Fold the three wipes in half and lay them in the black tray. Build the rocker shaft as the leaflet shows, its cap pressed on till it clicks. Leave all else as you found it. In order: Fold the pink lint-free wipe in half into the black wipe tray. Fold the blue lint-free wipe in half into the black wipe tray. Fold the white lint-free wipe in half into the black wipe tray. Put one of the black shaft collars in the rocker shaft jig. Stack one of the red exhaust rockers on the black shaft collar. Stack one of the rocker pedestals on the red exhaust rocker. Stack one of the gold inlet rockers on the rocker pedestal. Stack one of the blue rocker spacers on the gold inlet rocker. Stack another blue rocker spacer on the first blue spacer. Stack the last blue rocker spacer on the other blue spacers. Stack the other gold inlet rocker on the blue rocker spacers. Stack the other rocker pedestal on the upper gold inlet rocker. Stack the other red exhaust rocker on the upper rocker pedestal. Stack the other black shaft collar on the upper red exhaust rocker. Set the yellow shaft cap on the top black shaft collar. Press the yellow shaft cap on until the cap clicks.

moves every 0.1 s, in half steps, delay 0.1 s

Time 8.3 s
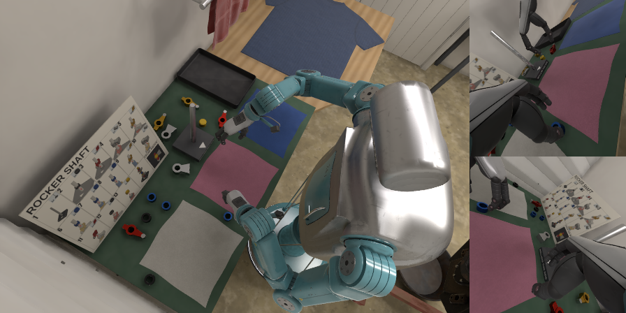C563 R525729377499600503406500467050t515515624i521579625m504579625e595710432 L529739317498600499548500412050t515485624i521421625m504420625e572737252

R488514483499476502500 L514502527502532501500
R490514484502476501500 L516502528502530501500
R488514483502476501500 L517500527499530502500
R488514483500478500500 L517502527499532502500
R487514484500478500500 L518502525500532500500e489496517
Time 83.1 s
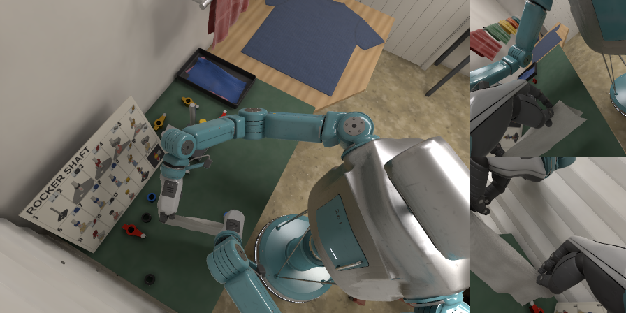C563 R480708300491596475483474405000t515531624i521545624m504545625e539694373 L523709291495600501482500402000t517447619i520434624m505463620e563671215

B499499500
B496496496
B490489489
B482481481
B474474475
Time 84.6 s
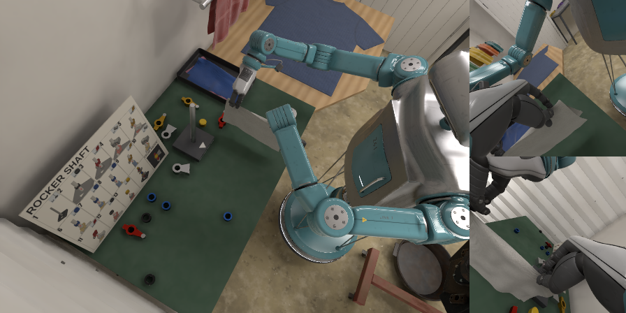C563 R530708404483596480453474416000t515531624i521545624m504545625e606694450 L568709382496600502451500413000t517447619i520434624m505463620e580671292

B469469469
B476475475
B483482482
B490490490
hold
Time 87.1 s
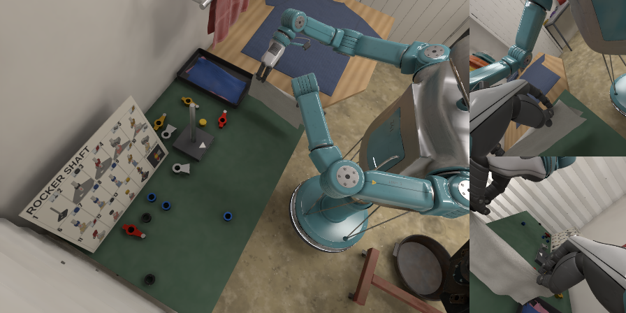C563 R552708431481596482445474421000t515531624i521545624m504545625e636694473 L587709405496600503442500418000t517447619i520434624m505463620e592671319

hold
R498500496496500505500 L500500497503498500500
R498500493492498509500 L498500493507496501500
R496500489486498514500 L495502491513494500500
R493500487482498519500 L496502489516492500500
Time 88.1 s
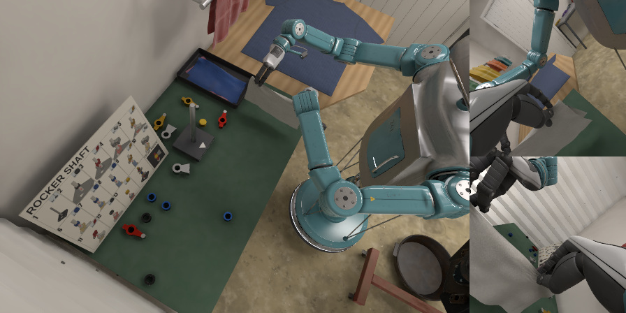C563 R549707426462584462456447427000t515531624i521545624m504545625e641704471 L586709402494598520450515415000t517447619i520434624m505463620e592677307

R493502484482498519500 L497502487516492500500
R493500489487498516500 L496502492511494499500
R495500493491498511500 L497502495507496501500
R498500496495500506500 L500500497504498501500
hold
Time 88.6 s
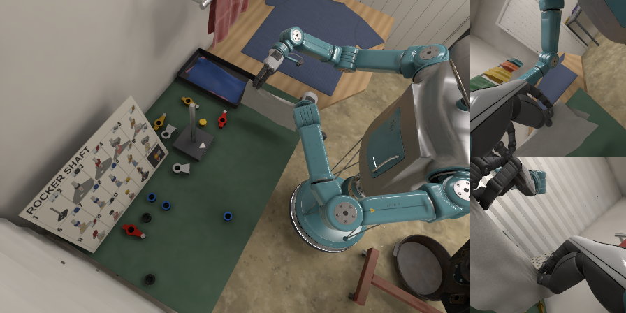C563 R547707422452573452465433434000t515532624i521545624m504545625e642710467 L585709400492595530455524414000t517447619i520434624m505463620e593681299

R500500500
hold
hold
hold
hold
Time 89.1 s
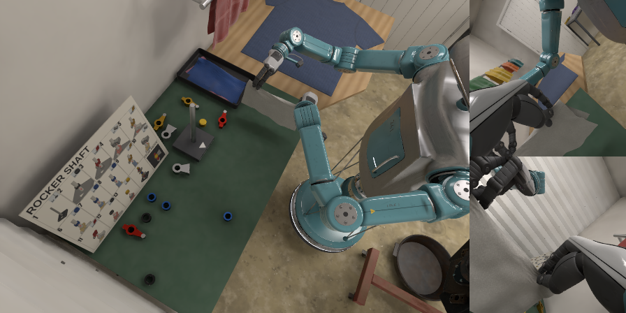C563 R547707422451573452466433434000t515532624i521546624m504545625e643711467 L585709400492595531455524414000t517447619i520434624m505463620e594682298

hold
hold
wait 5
B503499500
B512496500
B524491499
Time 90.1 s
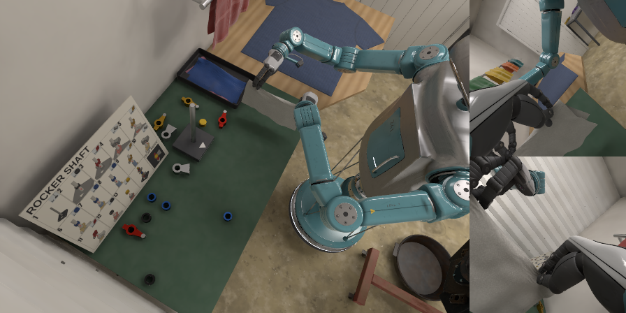C563 R547707422451573452466433434000t515532624i521546624m504545625e642711467 L585709400492595531455524414000t517447619i520434624m505463620e593682298

B536485499
B545481499
B552478499
B557477499
B558477499
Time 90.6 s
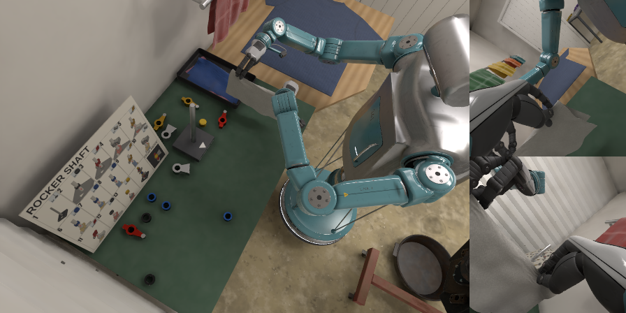C563 R528707434451573452465433434000t515532624i521546624m504545625e625711479 L567709412492595531455524414000t517447619i520434624m505463620e575682310

B556477499
B551479498
B543482499
B533486499
L503498497 B522491500
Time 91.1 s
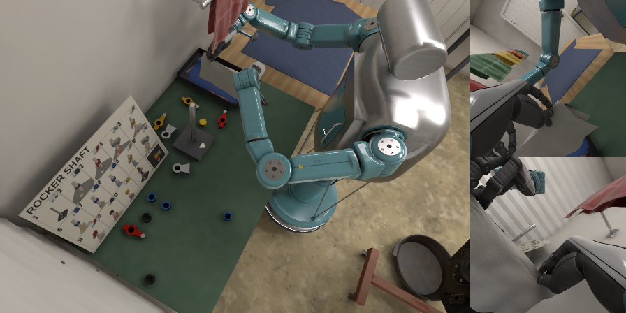C563 R502707452451573452465433434000t515532624i521546624m504545625e599711496 L540709430493595531454524414000t517447619i520434624m505463620e548682328

B510496500
hold
hold
hold
hold
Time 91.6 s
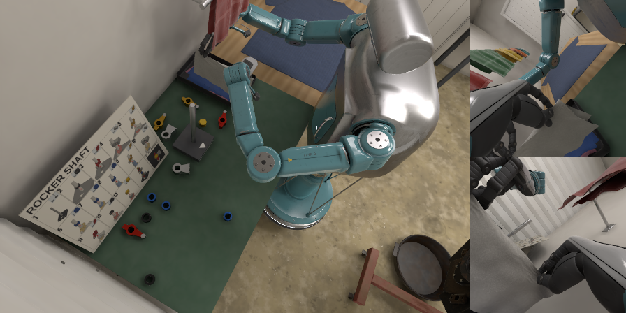C563 R497707455451573452465433434000t515532624i521546624m504545625e593711499 L535709433493595531454524414000t517447619i520434624m505463620e543682331

hold
hold
hold
hold
hold
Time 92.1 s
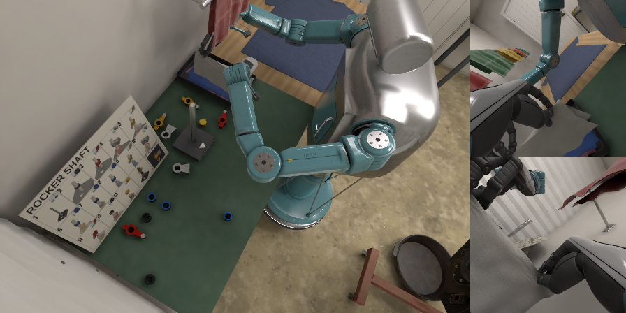C563 R497707456451573452465433434000t515532624i521546624m504545625e593711499 L535709433493595531454524414000t517447619i520434624m505463620e543682331

hold
hold
hold
hold
hold
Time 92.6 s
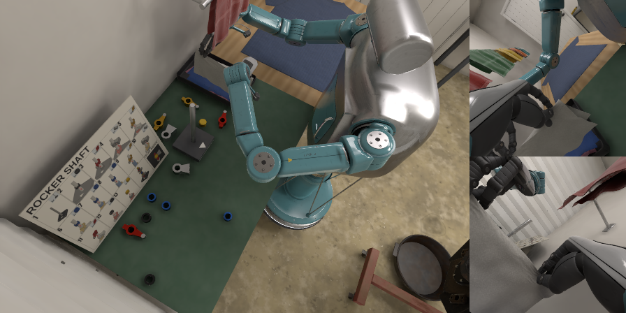C563 R497707456451573452465433434000t515532624i521546624m504545625e593711499 L535709433493595531454524414000t517447619i520434624m505463620e543682331

R489500501 L489500501
R476502501503500500500 L476502501
R465506502504500498500 L465506502497500500500
R459508503505500497500 L459508503
R459510503505502497500 L461510504497502503500
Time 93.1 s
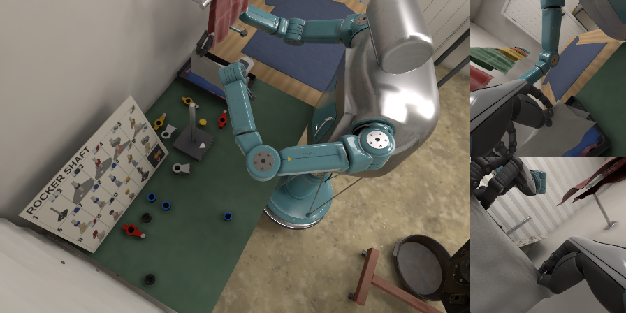C563 R493708456451574453465434433000t515532624i521546624m504545625e590709498 L530710433493595530454524414000t517447619i520434624m505463620e543682333

R465512502505502497500 L466514501
R476514501505502497500 L476514501499500502500
R484516500507500498500 L484514500497500500500
R491520498507500498500 L493518499496500502500
R495524496508500496500 L498524499
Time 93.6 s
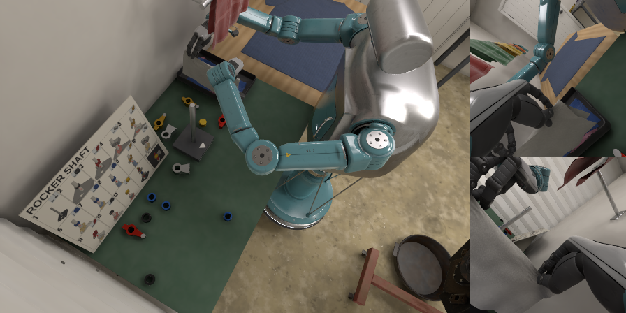C563 R485711456453577457462439431000t515532624i521546624m504545625e583703493 L523713434492596528453521414000t517447619i520434624m505463620e542683338

R497530495511500493500 L498530499497500503500
R498530496512500494500 L498532499
R498530496512500494500 L501530498496500502500
R500528500509500495500 L503528500
R503520505508500496500 L505520507500500500500
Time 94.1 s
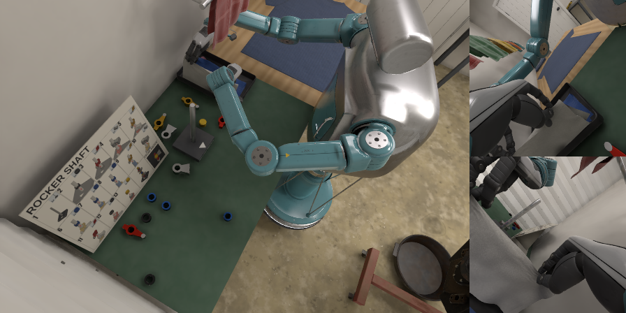C563 R484719456457583465460447425000t515531624i521545624m504545625e582703492 L522721433490596526453518414000t517447619i520434624m505463620e543686338

R507516513508500496500 L507516513e501504506
R512514523505500497500 L512514523504500498500e501504511
R514512530505500497500 L516514531504500498500
R516512531508500496500 L518514532504500498500
R516516528508500496500 L516516528504500498500
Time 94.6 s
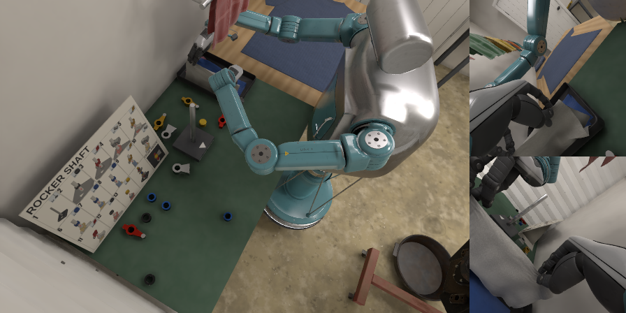C563 R487723460460587470458453422000t515531624i521545624m504545625e583703494 L524725438491596527453520414000t517447619i520434624m505463620e544688341

R514518527509500495500 L514516527505500497500
R513518526509500495500 L514518527505500497500
R513518526509500495500 L515520525505500497500
R514520524509500495500 L514520524507500498500
R512520523509500495500 L514520524507500498500
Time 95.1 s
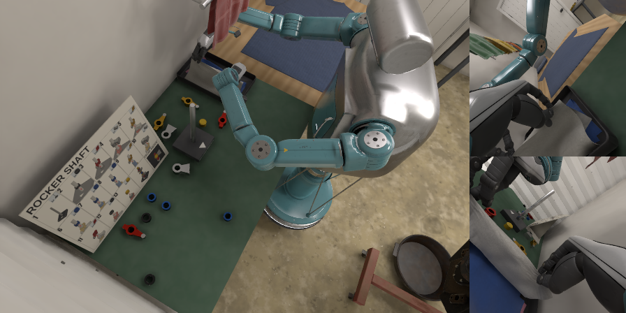C563 R490728467464590477456462419000t515532624i521545624m504545625e586703498 L529730445494595531454525415000t517447619i520434624m505463620e545692346

R512522523511500493500 L514522524505500497500
R512524523513500493500 L514524524505500497500
R511524522513500493500 L514524524508500496500
R512522520513500493500 L512524523508500496500
R512522520513500493500 L511524522505500497500
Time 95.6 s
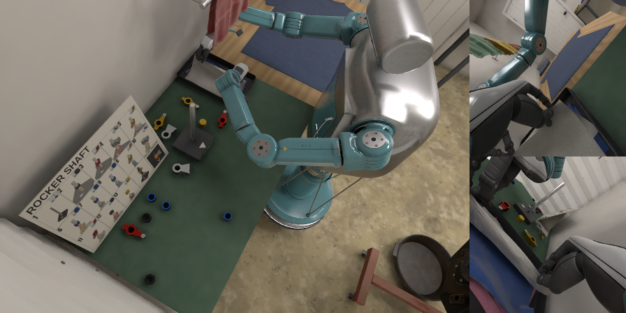C563 R494734474469594487454473415000t515531624i521545624m504545625e587703500 L532736452496593537455531417000t517447619i520434624m505463620e548697350

R509522520513500493500 L514524521505500497500
R509522520513500493500 L512524520507500498500
R509522518515500491500 L510522519507500498500
R509520518515500491500 L509522518505500497500
R509518518513500493500 L510522519505500497500
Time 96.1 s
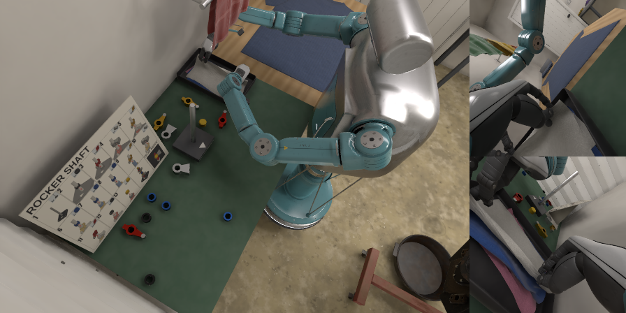C563 R497740479475597499453487413000t515531624i521545624m504545625e588702502 L535742458499591542456537418000t517447619i520434624m505463620e552703355

R509518518513500493500 L509520518
R509516515513500493500 L510518516504500498500
R507514513511500493500 L508516512
R505510509509500495500 L505514509503500500500
R504508508 L504508508503500500500
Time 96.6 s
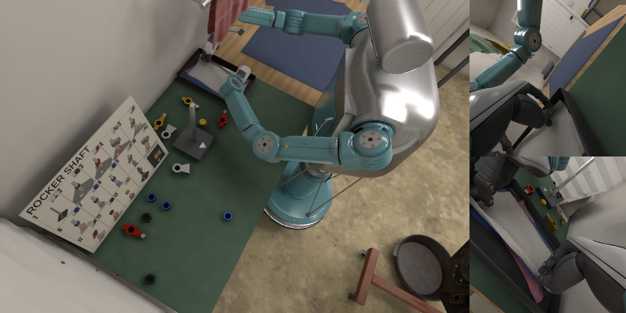C563 R500744484482598510452500412000t515531624i521545624m504545625e587701502 L538747462501589545456541420000t517447619i520434624m505463620e555706359

R502504504504500498500 L502504504
hold
hold
hold
hold
